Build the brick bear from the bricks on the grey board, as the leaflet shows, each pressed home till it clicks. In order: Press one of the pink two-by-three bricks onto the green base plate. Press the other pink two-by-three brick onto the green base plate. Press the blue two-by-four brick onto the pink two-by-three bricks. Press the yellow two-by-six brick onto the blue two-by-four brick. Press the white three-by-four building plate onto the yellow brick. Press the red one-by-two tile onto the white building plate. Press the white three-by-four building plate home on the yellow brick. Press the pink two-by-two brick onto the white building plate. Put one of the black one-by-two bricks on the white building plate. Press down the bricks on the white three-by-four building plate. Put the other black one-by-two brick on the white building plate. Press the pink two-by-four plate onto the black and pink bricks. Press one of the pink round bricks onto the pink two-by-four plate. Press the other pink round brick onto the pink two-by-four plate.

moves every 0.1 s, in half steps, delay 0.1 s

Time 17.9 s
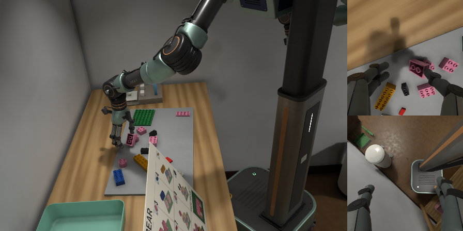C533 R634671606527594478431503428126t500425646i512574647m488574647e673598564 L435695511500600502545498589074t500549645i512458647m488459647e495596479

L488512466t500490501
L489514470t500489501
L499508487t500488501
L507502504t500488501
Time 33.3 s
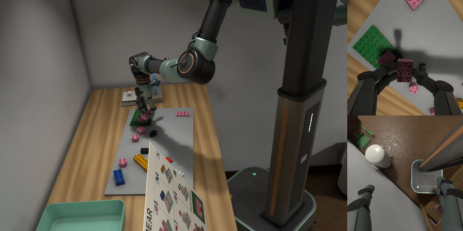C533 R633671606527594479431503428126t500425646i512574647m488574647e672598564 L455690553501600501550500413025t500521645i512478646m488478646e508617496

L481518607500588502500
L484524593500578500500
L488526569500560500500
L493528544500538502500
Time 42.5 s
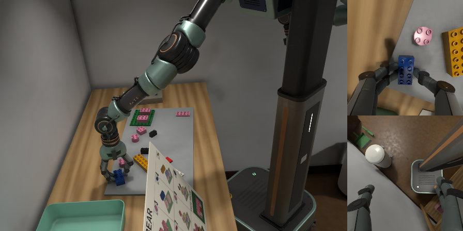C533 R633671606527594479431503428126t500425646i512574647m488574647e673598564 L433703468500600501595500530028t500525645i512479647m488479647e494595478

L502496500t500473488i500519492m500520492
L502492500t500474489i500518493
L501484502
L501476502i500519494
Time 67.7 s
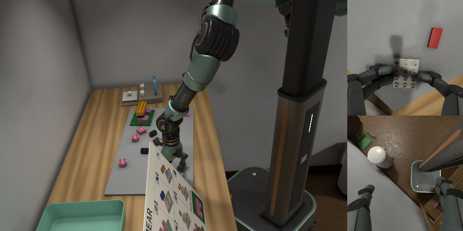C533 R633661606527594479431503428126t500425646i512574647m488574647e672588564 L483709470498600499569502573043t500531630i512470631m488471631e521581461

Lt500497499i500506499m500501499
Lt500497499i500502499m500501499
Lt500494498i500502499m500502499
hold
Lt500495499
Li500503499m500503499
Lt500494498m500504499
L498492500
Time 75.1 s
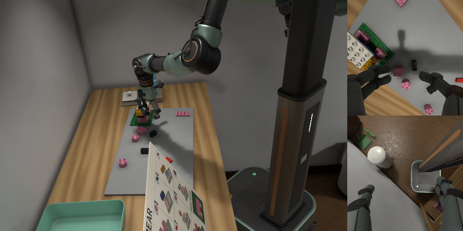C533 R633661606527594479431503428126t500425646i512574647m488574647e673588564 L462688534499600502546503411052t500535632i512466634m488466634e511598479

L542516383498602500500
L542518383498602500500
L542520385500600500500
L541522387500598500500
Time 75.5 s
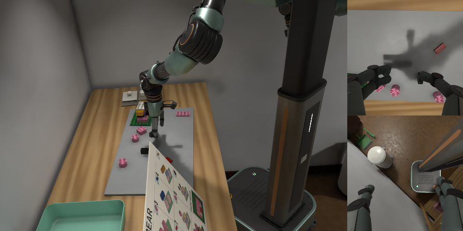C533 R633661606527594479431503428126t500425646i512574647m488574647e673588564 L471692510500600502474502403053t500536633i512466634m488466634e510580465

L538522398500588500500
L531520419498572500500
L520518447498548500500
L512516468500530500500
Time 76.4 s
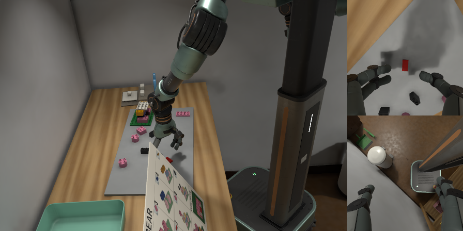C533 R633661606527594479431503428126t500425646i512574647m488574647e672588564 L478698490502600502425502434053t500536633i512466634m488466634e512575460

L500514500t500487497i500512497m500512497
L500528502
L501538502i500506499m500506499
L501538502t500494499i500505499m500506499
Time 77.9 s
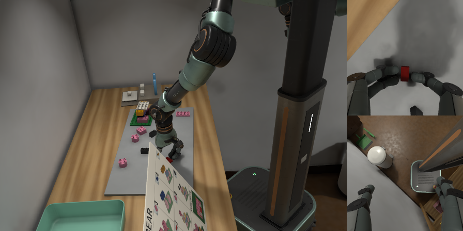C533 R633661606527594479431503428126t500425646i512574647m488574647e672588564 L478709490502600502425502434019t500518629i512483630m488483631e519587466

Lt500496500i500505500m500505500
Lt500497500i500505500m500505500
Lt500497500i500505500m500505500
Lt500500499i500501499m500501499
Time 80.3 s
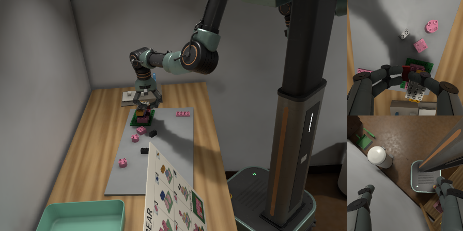C533 R633661606527594478431503428126t500425646i512574647m488574647e672588564 L456686560503600500400503504009t500514630i512488631m488488631e510611506

L486504548500514502500
L493502527500508500500
L498500510500504500500
hold
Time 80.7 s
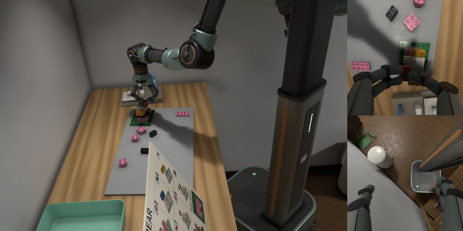C533 R633661606527594478431503428126t500425646i512574647m488574647e672588564 L453687567503600499401503511009t500514630i512488631m488488631e509613515

hold
hold
L500504500t500488491i500510494m500510494
L500512500t500484488i500513492m500513492
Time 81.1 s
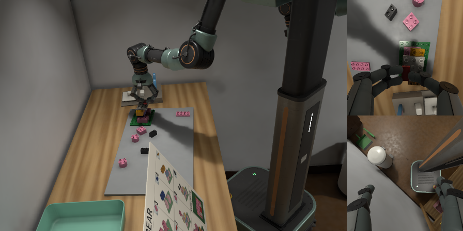C533 R633661606527594478431503428126t500425646i512574647m488574647e672588564 L453687567502600499401502511009t500514630i512488631m488488631e509613515

L501512502
L502510500t500483488m500514492
L502508500
L500508498
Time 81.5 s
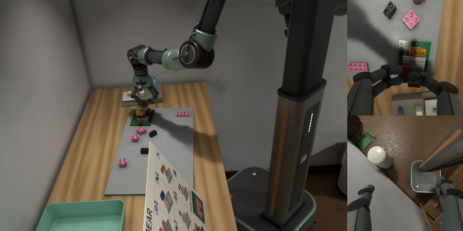C533 R633661606527594478431503428126t500425646i512574647m488574647e672588564 L453690567502600499401502511009t500514630i512488631m488488631e509613516

hold
hold
L500504500
hold
hold
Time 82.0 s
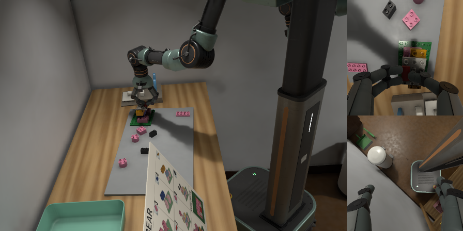C533 R634661606527594479431503428126t500425646i512574647m488574647e672588564 L453690567502600499401502511009t500514630i512488631m488488631e509613516

L500506500
L500508500
L498510500
L498512500
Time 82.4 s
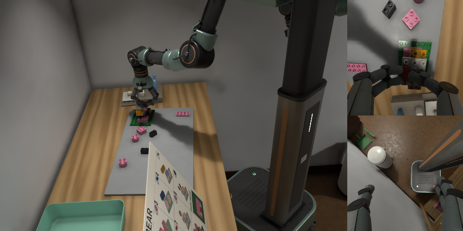C533 R634661606527594479431503428126t500425646i512574647m488574647e672588564 L453691567502600500401502511009t500514630i512487631m488487631e509613516

L498512500
hold
L500510500
L500506500
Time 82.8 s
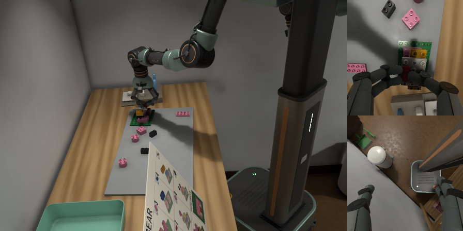C533 R634661606527594479431503428126t500425646i512574647m488574647e672588564 L453691567502600500401502511009t500514630i512487631m488487631e509613517

hold
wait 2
L500504500t500488492i500511494m500512494
L500502500t500496497i500504498m500504498
L500500500t500501500i500499500m500499500
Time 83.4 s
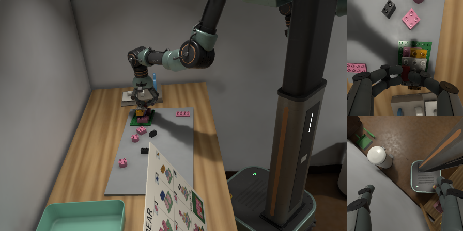C533 R634661606527594479431503428126t500425646i512574647m488574647e672588564 L453691567502600500401502511009t500514630i512487631m488487631e509613516

L500496500t500502500i500498500m500498500
L500490500t500504500i500496500m500496500
L500482500t500505500i500495500m500495500
L502468499t500512500i500488500m500488500
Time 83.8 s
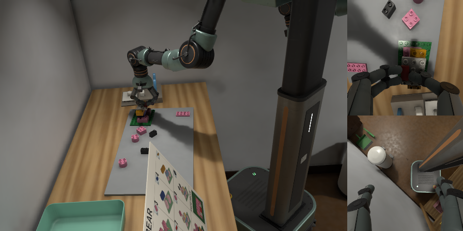C533 R633661606527594478431503428126t500425646i512574647m488574647e672588564 L453690567502600499401502511014t500517630i512485631m488485631e509613516

L502460499t500518502i500482502m500481502
L502470500m500484502
Lt500509502i500490502
L500498500
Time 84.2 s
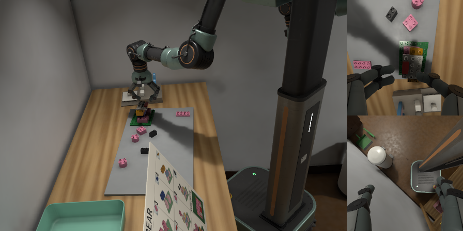C533 R633661606527594479431503428126t500425646i512574647m488574647e672588564 L453684567502600499401502511048t500533631i512469633m488468633e509613514

hold
hold
Lt500505505i500495505m500495505
Lt500515511i500482511m500483512
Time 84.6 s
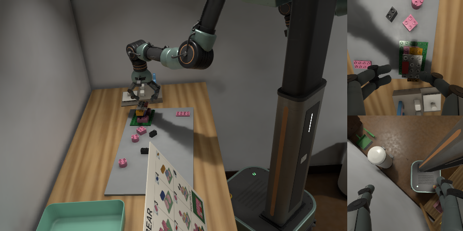C533 R633661606527594478431503428126t500425646i512574647m488574647e672588564 L453684567502600499401502511054t500536633i512465634m488465634e509613514

Lt500529514i500474513m500474514
Lt500529510i500471509m500471509
Lt500521504
Lt500514499i500488500m500487500
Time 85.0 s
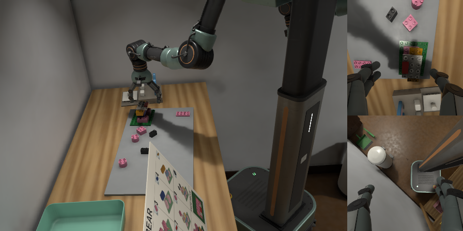C533 R633661606527594478431503428126t500425646i512574647m488574647e672588564 L453684567502600499401502511118t500568647i512433648m488433648e509613514

Lt500507498i500493499m500493499
hold
L502496499t500497499i500504499m500504499
L501490494500494500500t500488500i500512500m500511500
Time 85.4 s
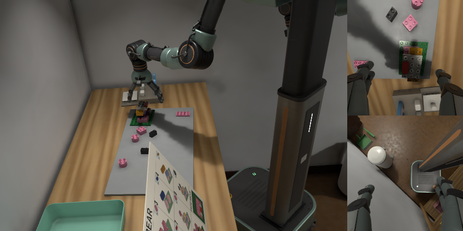C533 R633661606527594478431503428126t500425646i512574647m488574647e672588564 L453684567502600499401502511126t500574646i512428647m488428647e509613513

L498484485500488500500t500488500i500512500m500512500
L494488467500474500500t500489500i500511500m500511500
L492498450500462500500t500493500i500511500m500511500
L489510437500448500500t500495500i500511500m500511500
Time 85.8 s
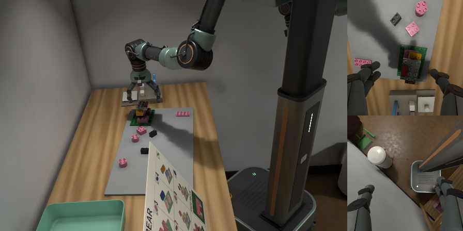C533 R633661606527594478431503428126t500425646i512574647m488574647e672588564 L452682561502600500400502494100t500560646i512443647m488442647e507610507

L489520431500442500500t500495500i500511500m500511500
L488530427500440500500t500494500i500512500m500511500
L489536429500442500500t500493500i500512500m500511500
L491536440500450500500t500492500i500512500m500511500
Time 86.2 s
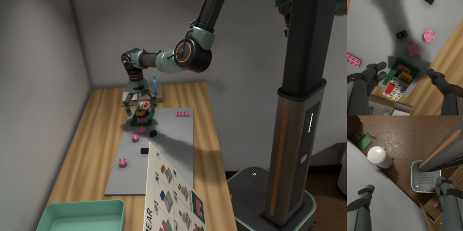C533 R633661606527594479431503428126t500425646i512574647m488574647e673588564 L449688546502600501412503453080t500553646i512457647m488456647e505606496

L492532457500464502500t500491500i500505500m500510500
L495526472500478502500t500491500i500505500m500505500
L500518485500488500500t500491500i500504500m500504500
L501508496t500491500
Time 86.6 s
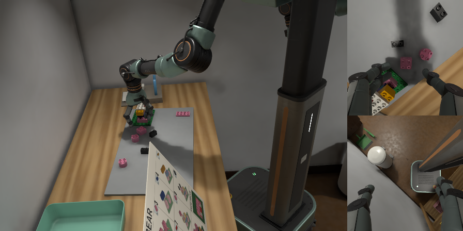C533 R633661606527594479431503428126t500425646i512574647m488574647e673588564 L448694539502600501422502437061t500543646i512464647m488464647e505605494

Lt500498499m500504499
Lt500490498i500509498m500510498
Lt500497500i500502500m500502500
Lt500489499i500506499m500505500
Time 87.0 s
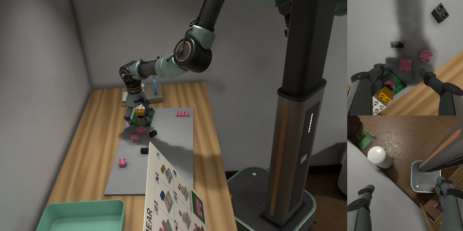C533 R633661606527594479431503428126t500425646i512574647m488574647e673588564 L448694539502600501423502437047t500534645i512470646m488470646e505605495

Lt500501501i500496501m500495501
L502506500500500502500t500495500i500503500m500503500
L502520500497500503500t500496500i500504500m500504500
L501530502t500497500i500503500m500503500
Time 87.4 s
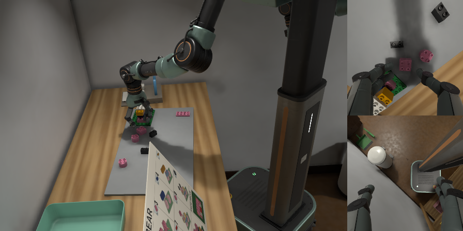C533 R633661606527594479431503428126t500425646i512574647m488574647e672588564 L448696539501600500423501437041t500530645i512471646m488471646e506606496

L500534502t500494499i500505499m500505499
L500530500500500502500t500501500i500500501m500500501
L502524500t500501500i500499500m500499500
L502514500
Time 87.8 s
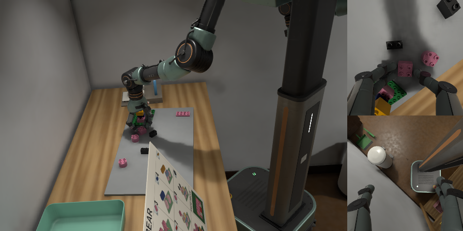C533 R633661606527594479431503428126t500425646i512574647m488574647e672588564 L448703539500600500423500437038t500528645i512473647m488473647e507608500

Li500499500m500499500
hold
hold
L500498500t500496500i500505500m500505500
hold
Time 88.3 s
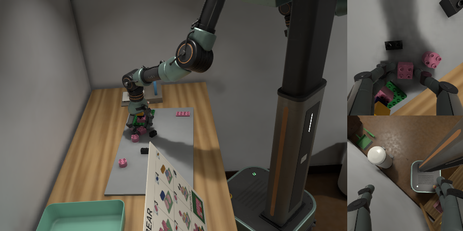C533 R633661606527594479431503428126t500425646i512574647m488574647e672588564 L448704539500600500423500437038t500528645i512473647m488473647e507608501

Lt500496500i500505500m500505500
Lt500496500i500505500m500505500
Lt500496500i500505500m500505500
Lt500501500i500501500m500501500
Lt500491497i500507498m500507498
Lt500481493i500514495m500514495
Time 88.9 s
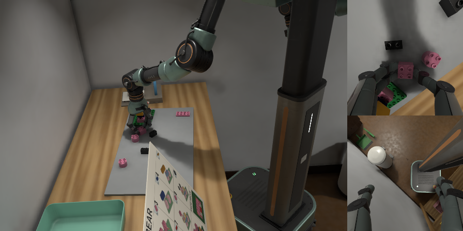C533 R633661606527594479431503428126t500425646i512574647m488574647e672588564 L448703539500600500423500437029t500524645i512479647m488478647e507608501

Lt500473488i500520492m500520492
Lt500475489
L500492500t500475489i500521492m500521492
L502482500
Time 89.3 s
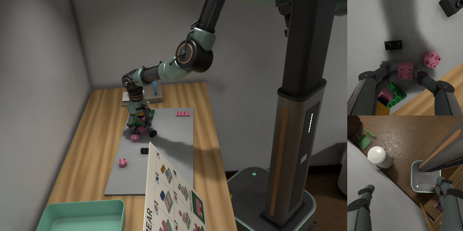C533 R633661606527594479431503428126t500425646i512574647m488574647e672588564 L448704539500600500423500437025t500522644i512479646m488479646e507608501

L501464502
L500444506500496500500
L500428523500482500500
L502420548500462500500
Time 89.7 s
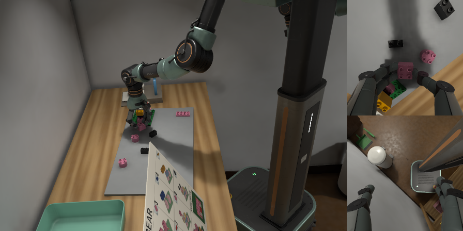C533 R633661606527594479431503428126t500425646i512574647m488574647e672588564 L448695540500600500424500435025t500522644i512479646m488479646e506605495

L499424576500442500500
L498442595500430500500
L500464597500428498500
L499484584500436498500
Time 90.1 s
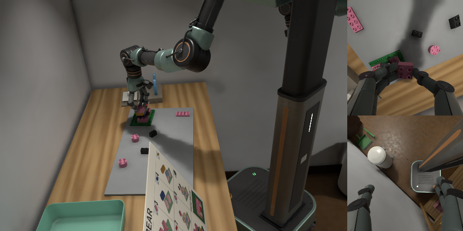C533 R633661606527594479431503428126t500425646i512574647m488574647e672588564 L448681556500600500458500409025t500522644i512479646m488479646e504609505

L499500562500452500500
L501510537500470500500
L502512515500486500500
L501506504
